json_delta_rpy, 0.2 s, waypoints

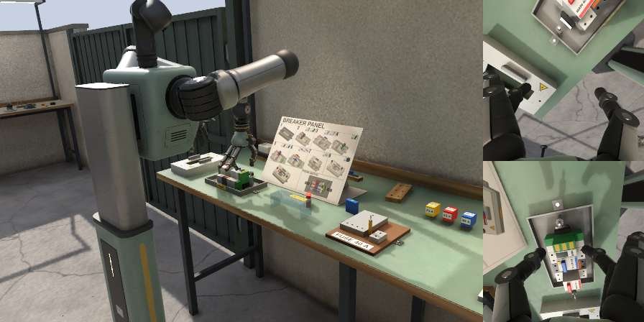R 448 7 106, -2 -1 -100, -98 17 2, 58, tips 0 -38 145, 23 99 132, 0 37 146, -23 103 129. L 397 255 157, 1 0 -100, -86 -51 -1, 104, tips 0 61 145, 23 -99 133, 0 -60 146, -23 -102 129. Base. Camera -611 -1131 603, 65 70 -29, 72 -69 -6

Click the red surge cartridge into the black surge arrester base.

{"right": {"position": {"x": -2.4, "y": -15.0, "z": 14.3}, "rotation": {"roll": -2.6, "pitch": 0.4, "yaw": -9.3}, "thumb": {"thumb_x": 0.0, "thumb_y": -0.7, "thumb_z": -0.2}, "index": {"index_x": 0.0, "index_y": 4.2, "index_z": -4.1}, "middle": {"middle_x": 0.0, "middle_y": 0.2, "middle_z": 0.1}, "ring": {"ring_x": 0.0, "ring_y": -0.2, "ring_z": 0.4}}, "left": {"position": {"x": 0.4, "y": 0.1, "z": -0.2}, "thumb": {"thumb_x": 0.0, "thumb_y": 0.4, "thumb_z": 0.0}, "index": {"index_x": 0.0, "index_y": -3.5, "index_z": -3.4}, "middle": {"middle_x": 0.0, "middle_y": -0.3, "middle_z": -0.1}, "ring": {"ring_x": 0.0, "ring_y": -0.1, "ring_z": -0.1}}}
